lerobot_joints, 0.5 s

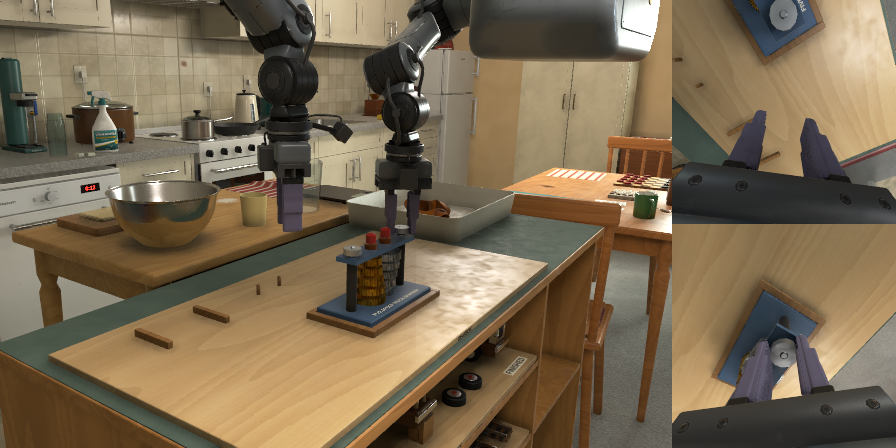R joints 80 21 -115 122 -70 -23 57, 284 -86 145, 0 0 -100, -75 -66 0, 29. L joints 100 34 -127 126 -60 -10 -135, 342 168 199, 0 0 -100, -75 66 0, 40. Torso joints 773. Base. Camera -235 882 425, 55 -80 -25, -82 -57 1
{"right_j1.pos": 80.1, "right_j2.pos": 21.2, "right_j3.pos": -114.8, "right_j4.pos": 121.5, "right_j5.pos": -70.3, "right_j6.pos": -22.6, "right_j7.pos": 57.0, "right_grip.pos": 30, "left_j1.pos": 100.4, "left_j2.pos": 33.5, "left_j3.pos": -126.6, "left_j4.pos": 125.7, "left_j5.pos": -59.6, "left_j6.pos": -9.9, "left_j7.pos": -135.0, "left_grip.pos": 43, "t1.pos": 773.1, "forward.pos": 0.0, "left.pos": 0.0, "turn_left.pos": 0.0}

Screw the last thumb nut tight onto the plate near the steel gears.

{"right_j1.pos": 79.0, "right_j2.pos": 21.5, "right_j3.pos": -113.7, "right_j4.pos": 121.4, "right_j5.pos": -71.0, "right_j6.pos": -23.1, "right_j7.pos": 119.3, "right_grip.pos": 17, "left_j1.pos": 100.3, "left_j2.pos": 33.5, "left_j3.pos": -126.6, "left_j4.pos": 125.6, "left_j5.pos": -59.6, "left_j6.pos": -9.9, "left_j7.pos": -135.1, "left_grip.pos": 43, "t1.pos": 773.7, "forward.pos": 0.1, "left.pos": 0.1, "turn_left.pos": 0.0}
